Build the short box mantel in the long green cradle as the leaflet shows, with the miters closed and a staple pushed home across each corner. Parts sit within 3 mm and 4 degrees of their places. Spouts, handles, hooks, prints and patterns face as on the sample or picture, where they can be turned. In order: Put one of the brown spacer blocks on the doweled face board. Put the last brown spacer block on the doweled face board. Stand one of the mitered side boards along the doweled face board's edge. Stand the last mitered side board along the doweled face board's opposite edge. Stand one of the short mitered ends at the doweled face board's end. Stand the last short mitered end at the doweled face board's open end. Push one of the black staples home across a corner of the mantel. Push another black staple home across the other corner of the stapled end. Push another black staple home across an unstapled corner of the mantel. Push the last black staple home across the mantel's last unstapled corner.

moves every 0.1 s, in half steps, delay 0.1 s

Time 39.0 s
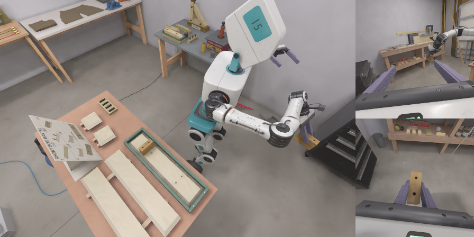C554 R672702351539574445418500443034e596646332 L682667475522507403402498478128e620720533

L500500498 B501500449
B500500444
R498500500 B500500439
B500500434
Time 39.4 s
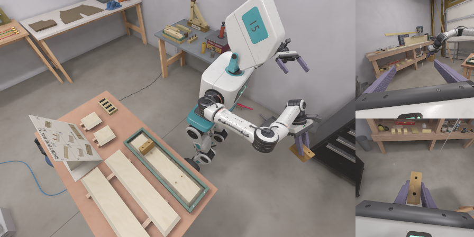C554 R657702335530574440411500455034e582646328 L686667457508507401400498492128e631720524

B500500430
B500500427
R498498500 L500498500 B500500424
B500500421
